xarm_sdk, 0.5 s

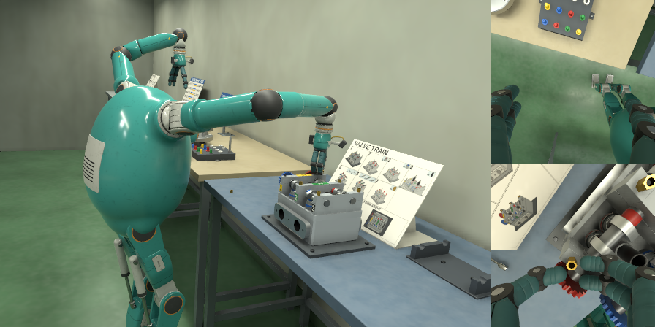R 420 -494 1032, 0 -1 -100, -85 -53 0, 13, tips 0 -16 129, 12 15 131, -12 14 130. L 337 429 1256, 0 0 -100, 0 -100 0, 126, tips 0 75 145, 12 -74 147, -12 -74 147. Base. Camera -639 -1468 1400, 58 77 -24, 81 -59 7
right.set_servo_cartesian([419.9, -494.4, 1031.7, 179.9, -0.4, -58.2])
right.set_gripper_position(89)
right.move_thumb(0.0, -15.8, 129.2)
right.move_index(11.5, 15.4, 130.9)
right.move_middle(-11.5, 13.6, 130.0)
left.set_servo_cartesian([337.0, 429.0, 1255.6, 179.9, -0.1, 0.0])
left.set_gripper_position(850)
left.move_thumb(0.0, 75.1, 145.5)
left.move_index(11.5, -74.0, 146.5)
left.move_middle(-11.5, -74.0, 146.5)
base.move(0.0, 0.0, 0.0)

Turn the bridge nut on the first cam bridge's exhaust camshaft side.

right.set_servo_cartesian([437.0, -514.1, 1031.9, 179.9, -0.4, -58.3])
right.set_gripper_position(90)
right.move_thumb(0.0, -16.1, 129.6)
right.move_index(11.5, 15.1, 130.4)
right.move_middle(-11.5, 14.3, 129.9)
left.set_servo_cartesian([337.1, 429.5, 1255.4, 179.9, -0.2, 0.0])
base.move(-0.2, 0.3, 0.0)
